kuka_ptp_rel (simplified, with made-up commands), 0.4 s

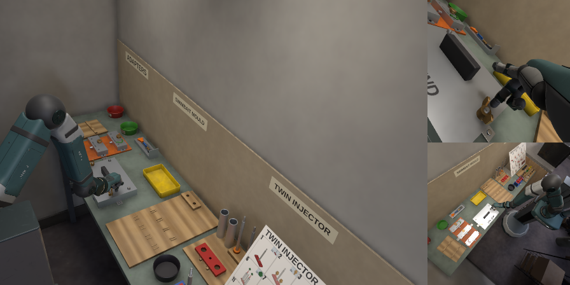R joints 62 42 129 -45 5, 317 -450 54, 19 -24 -95, 38 -88 30, 0, tips 52 87 90, 16 55 126, 6 44 75. Torso joints 628. Base. Camera -711 -75 1069, 63 -53 -57, -58 -81 12

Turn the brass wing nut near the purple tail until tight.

PTP_REL {A1 -0.37, A2 -1.55, A3 6.22, A4 -4.62, A5 0.07}
SET_thumb({thumb_x 0.1, thumb_y -0.1, thumb_z -1.0})
SET_index({index_x -0.1, index_y 4.3, index_z 2.1})
